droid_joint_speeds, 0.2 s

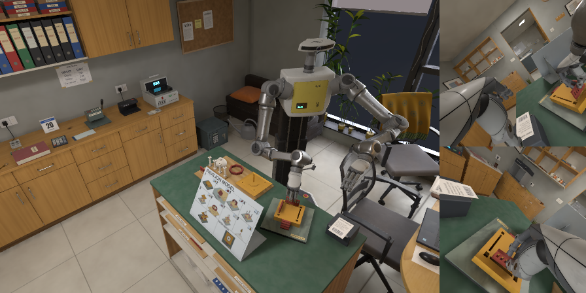R joints 20 17 -32 103 -12 -92 60, 620 -211 95, 3 -7 -100, 90 -44 6, 2, tips 18 45 132, 26 63 133, 6 63 132, -11 43 71. L joints 49 44 -61 105 32 -32 36, 697 30 232, 28 -31 -91, -62 67 -42, 104, tips 9 10 133, 25 -112 135, 6 -113 135, -11 -113 131. Torso joints 913. Base. Camera 1665 -641 1183, -83 3 -56, 7 100 -5

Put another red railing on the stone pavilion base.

[0.04, -0.04, 0.13, -0.04, 0.19, -0.08, -0.02, 1.00, 0.000, 0.000, 0.000, 0.000, 0.000, 0.000, 0.000, 0.000, 0.000, 0.000, 0.000, 0.000, 0.00, 0.00, 0.00, 0.00, 0.00, 0.00, 0.00, 0.00, 0.000, 0.000, 0.000, 0.000, 0.000, 0.000, 0.000, 0.000, 0.000, 0.000, 0.000, 0.000, 0.000, 0.000, 0.000, 0.00]
